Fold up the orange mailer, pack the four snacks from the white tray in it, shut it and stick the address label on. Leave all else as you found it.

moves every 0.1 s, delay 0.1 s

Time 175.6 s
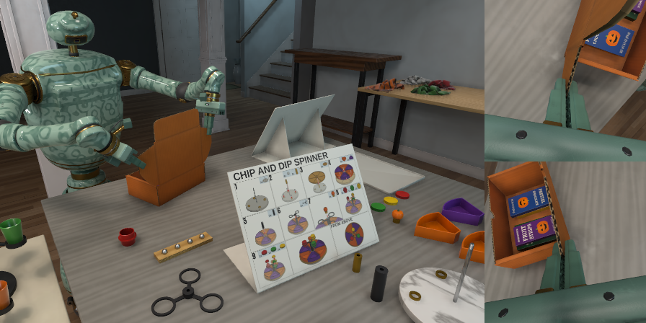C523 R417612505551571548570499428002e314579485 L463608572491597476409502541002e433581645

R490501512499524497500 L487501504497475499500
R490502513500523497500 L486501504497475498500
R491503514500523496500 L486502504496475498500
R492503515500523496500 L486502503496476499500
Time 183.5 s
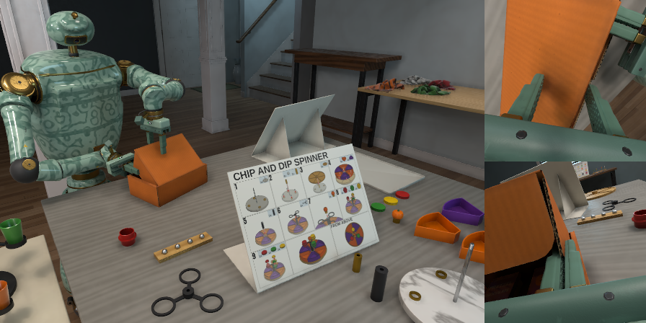C523 R406628529577500436436506423002e316617510 L419616547499600500418499557053e425571618

hold
hold
R499500500500500500500
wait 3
R500499501500500500518
hold
hold
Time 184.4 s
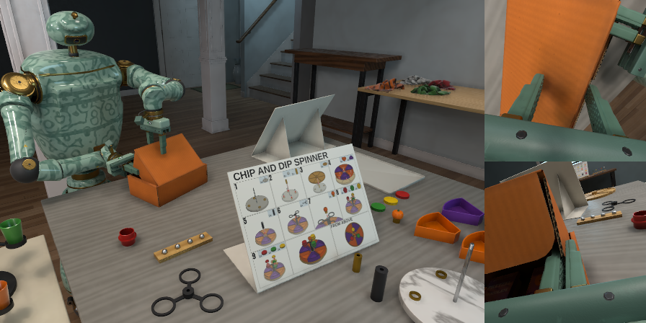C523 R406628529577500436436505423020e316617510 L419617547499600500418499557053e425571618

R499500500
hold
R485499507502499499500 L502501500500501499500
R463496516 L503502500500502499500
R451491504499499500500e467500488 L503502500500502499500
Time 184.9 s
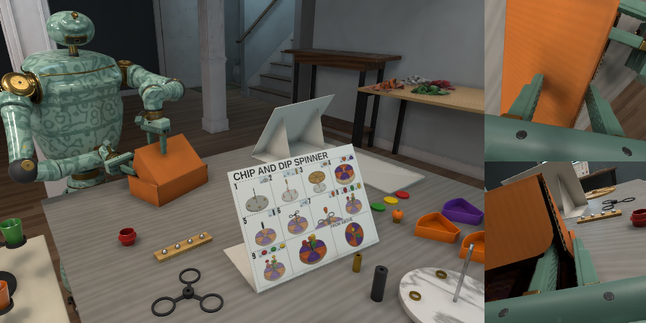C523 R399627532578501437437507423020e311619511 L420617547499600500419499558053e425571618

R453484477496499503500e462480468 L503502500500502499500
R464484461491496509500e463463456 L502506502497502495500
R474487461485493517503e468453455 L497513505493501489500
R482490467481491522500e475450462 L494519507490500486500
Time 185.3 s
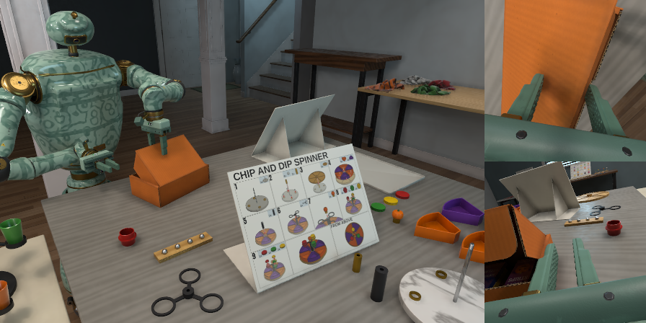C523 R383622520581505442443489419023e296606495 L420619547507600495420508560053e426574621

R486492471479491523500e478450470 L494520506489500485500
R488494473479491523500e477452477 L495521505489500485500
R488494474479491523500e475454482 L495521505489500484523
R487495474480491524500e472456487 L493516506493500491500
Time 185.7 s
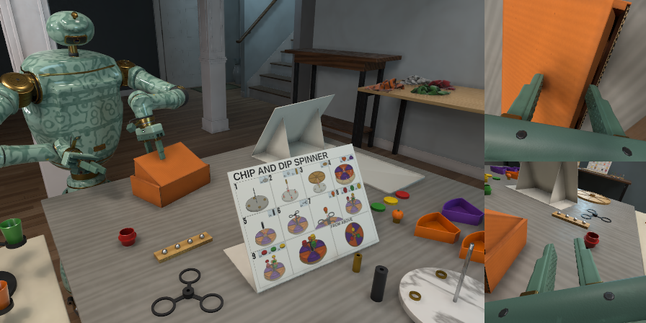C523 R378619509585517450465448422023e286585485 L417627549529593479425536556071e427583628

R487495474480491524504 L490508508500500501529
R487494474480490523500 L487503509505500507500
R486494473480490523504 L487501509506500508500
R486494473480490523500 L488506508506500508500
